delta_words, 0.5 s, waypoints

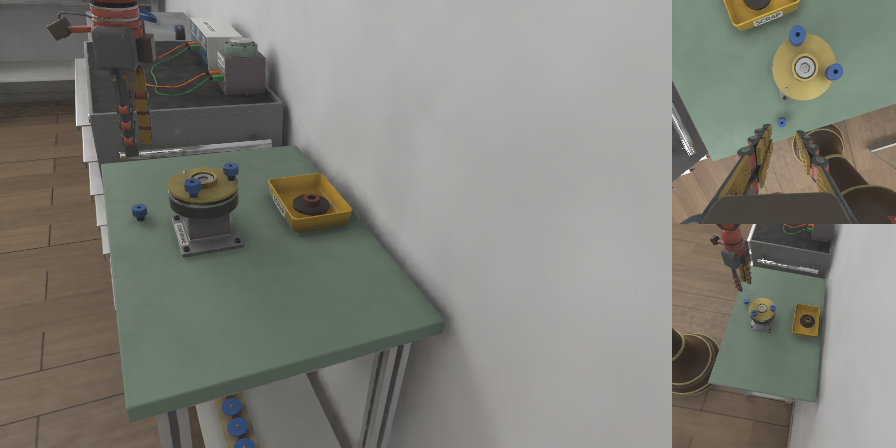R -303 343 755, 0 100 1, 13 1 -99, 38. Camera 507, 5 54 84, 100 -9 0

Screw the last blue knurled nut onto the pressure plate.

R left 10 down 90 away 2 ccw 54
